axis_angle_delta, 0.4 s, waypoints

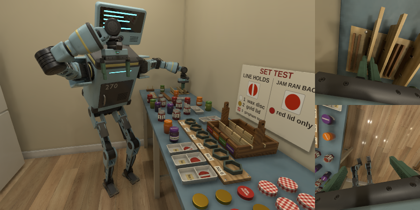R 489 -192 342, 0 0 -100, 0 -100 0, 110. L 53 804 43, 0 0 -100, -49 -87 0, 5. Base. Camera 1214 -561 460, -72 62 -32, 65 76 -1

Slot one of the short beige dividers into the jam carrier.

left position: 0.1 0.0 2.0; gripper: 0.0
